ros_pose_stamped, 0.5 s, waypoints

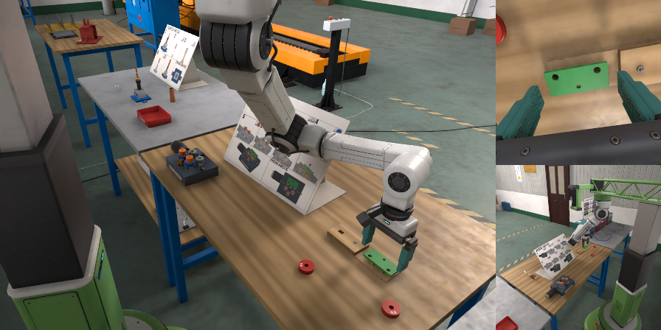R 664 -116 52, 0 1 -100, -37 93 0, 94. Base. Camera 205 -677 695, 18 83 -52, 98 -21 0
pose: {position: {x: 0.6645, y: -0.1156, z: 0.0515}, orientation: {x: -0.186, y: 0.982, z: 0.002, w: 0.001}}
gripper: {position: 0.0938}
base: {forward: 0.0000, left: 0.0000, turn_left: 0.000}

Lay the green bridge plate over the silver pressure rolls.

pose: {position: {x: 0.6633, y: -0.1171, z: 0.0300}, orientation: {x: -0.187, y: 0.982, z: 0.003, w: 0.001}}
